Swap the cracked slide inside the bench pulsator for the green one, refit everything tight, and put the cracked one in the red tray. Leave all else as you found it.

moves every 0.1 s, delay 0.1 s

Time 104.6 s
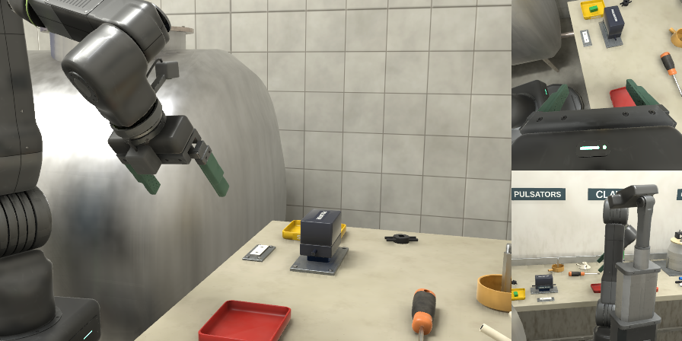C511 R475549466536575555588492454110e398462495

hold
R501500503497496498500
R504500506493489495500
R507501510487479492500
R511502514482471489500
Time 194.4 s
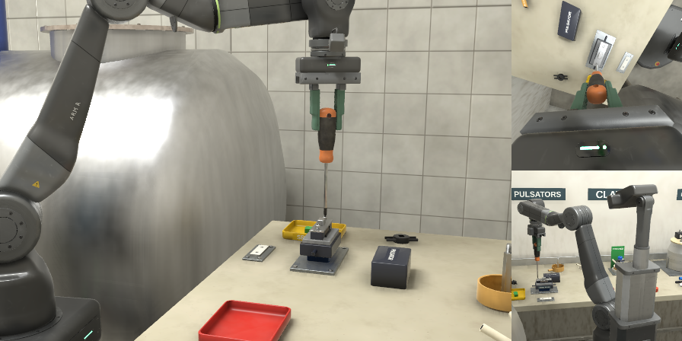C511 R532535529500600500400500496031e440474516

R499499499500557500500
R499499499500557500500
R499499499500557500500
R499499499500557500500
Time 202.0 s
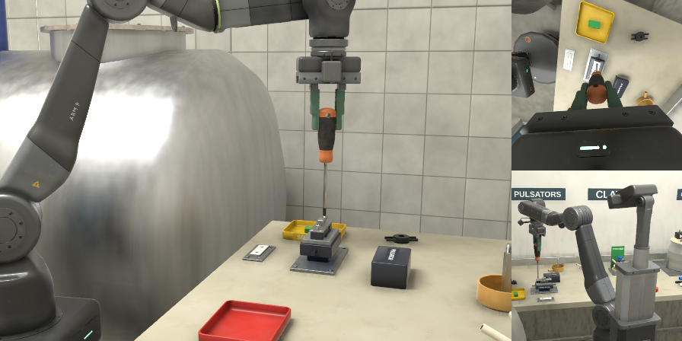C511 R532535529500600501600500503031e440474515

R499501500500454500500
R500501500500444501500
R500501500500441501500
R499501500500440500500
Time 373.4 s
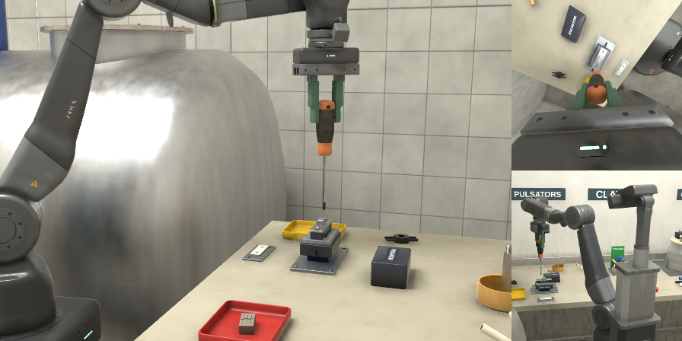C511 R530531525501600500407500464031e438473514

R501500505500444501500
R501501504500447501500
R500502504500452501500
R499502503500463500500
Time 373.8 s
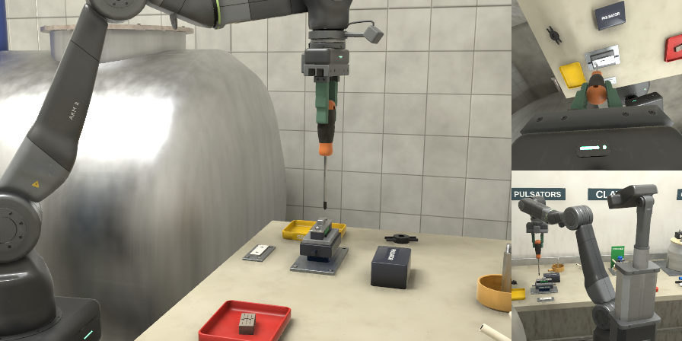C511 R531531528499600500464500407031e440474515

R500501502500476500500
R499500501500488500500
hold
hold
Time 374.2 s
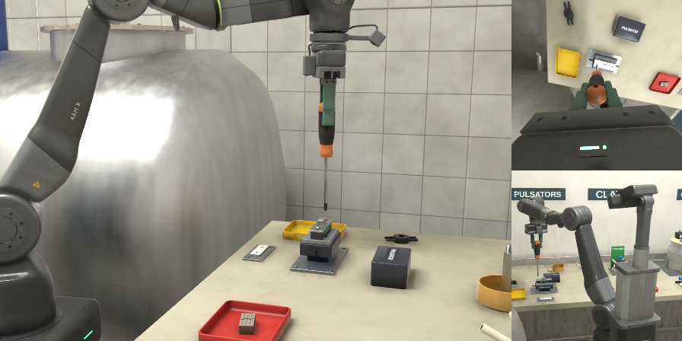C511 R531532529499600500503500400031e440475516

hold
R499504499
R499509499
R499509499
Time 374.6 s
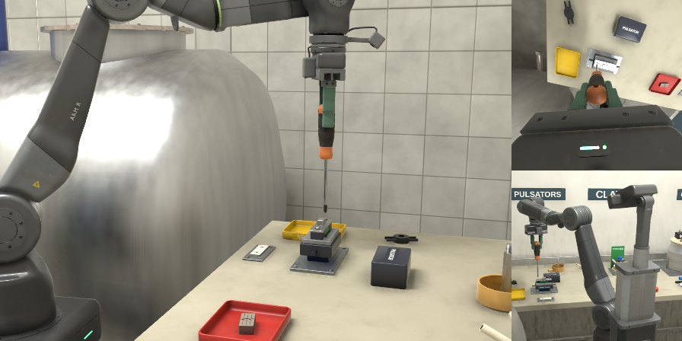C511 R531534529499600500503500400031e440474516

R499507499500503500500
R499504499501523500500
R500501499500544500500
R500500499500554500500
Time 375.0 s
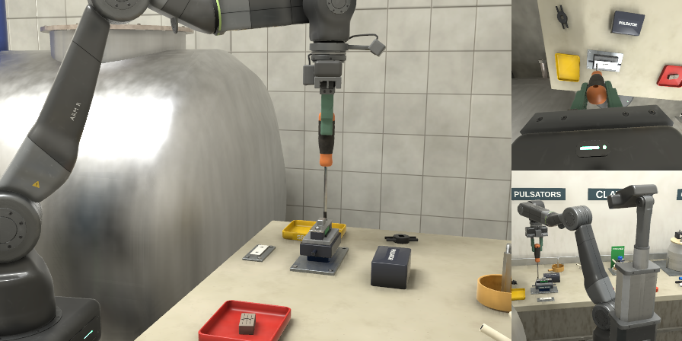C511 R532536529499600500480500402031e440475516

R499500499500556499500
R499500499500556499500
R500500499500556500500
R500500499500556500500
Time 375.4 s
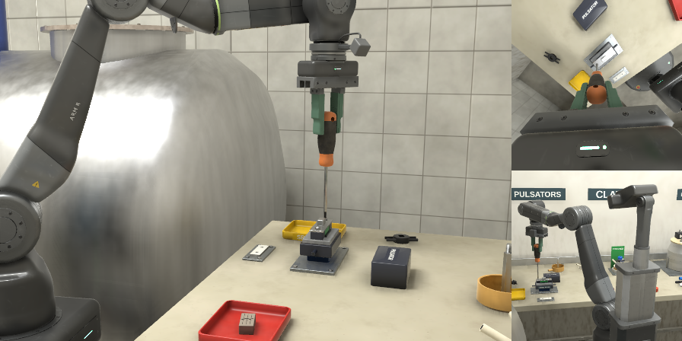C511 R532536529499600501414500449031e440474515

R499500499500556499500
R499500499500556499500
R499500499501556499500
R499500499501556499500
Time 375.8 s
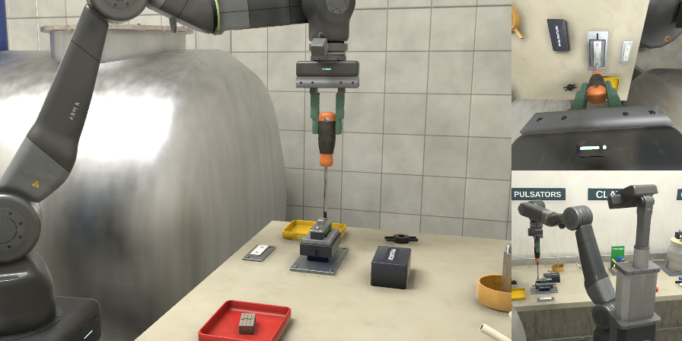C511 R532536529500600501405500530031e440474515

R499500499500556499500
R499500499500556500500
R499500499500556499500
R499500499500556499500
